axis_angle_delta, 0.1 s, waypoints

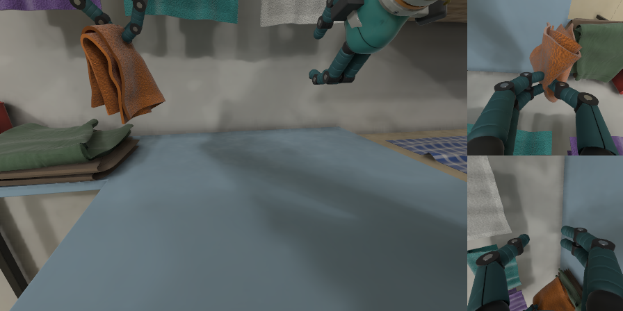R 562 -216 999, 94 -1 -35, -35 -1 -94, 50, tips 0 -34 145, 12 33 146, -12 33 147. L 608 104 1031, 41 -2 -91, 0 100 -2, 3, tips 0 12 144, 12 -9 146, -12 -7 146. Base. Head -8 23. Camera 192 -14 981, 91 -14 -39, -15 -99 0

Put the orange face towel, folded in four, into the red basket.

right position: 0.0 0.0 0.0; rotation: 0.15 0.99 -0.03 0.6; gripper: 5.0; thumb: 0.0 0.0 0.0; index: 0.0 0.0 0.0; middle: 0.0 0.0 0.0
left position: -0.1 1.9 0.6; rotation: 0.07 1.00 -0.04 1.4; gripper: 0.0; thumb: 0.0 -2.6 -1.5; index: 0.0 2.0 -1.0; middle: 0.0 2.2 -1.1
base: 0.0 -0.1 0.0
head: 0.2 -0.2
